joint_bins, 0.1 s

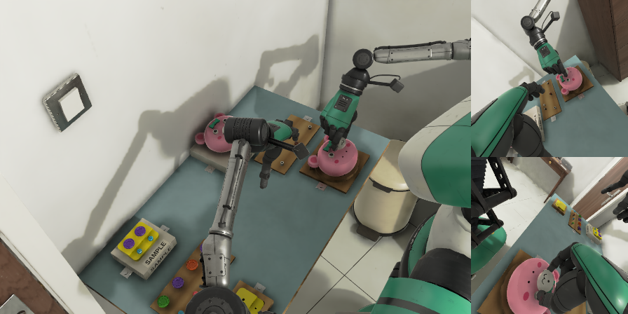R joints 103 82 -105 108 125 -66 -75, 409 -280 95, 0 3 -100, 1 100 3, 22, tips 15 21 124, 14 71 125, 7 45 63, -10 42 56, -22 42 51. L joints 95 30 -74 99 99 -69 -15, 455 -51 224, 0 0 -100, -11 99 0, 96, tips 15 28 114, 21 -121 114, 4 -123 115, -13 -122 111, -28 -117 92. Torso joints 228. Base. Camera 107 513 1044, 41 -49 -77, -82 -57 -7

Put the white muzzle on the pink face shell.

126 130 127 131 126 131 128 16 128 128 128 128 128 128 128 128 128 128 128 128 128 128 128 128 128 128 128 128 128 128 254 128 128 128 128 128 128 128 128 128 128 128 128 128 128 128 128 128 128 128
